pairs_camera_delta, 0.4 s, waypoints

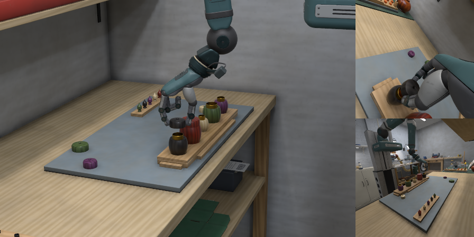R -1 6 1516, 2 94 33, -100 1 1, 23, tips 15 20 124, 15 72 125, 6 45 63. Base. Camera 623, -2 -95 -33

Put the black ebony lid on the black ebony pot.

position x=+0 y=+15 z=+5 rotation rx=-0.1 ry=-0.5 rz=-0.5 grip=-15 thumb thumb_x=+1 thumb_y=+11 thumb_z=-2 index index_x=+1 index_y=-10 index_z=-2 middle middle_x=+0 middle_y=+0 middle_z=+0 | base forward=+0 left=+0 turn_left=+0.0
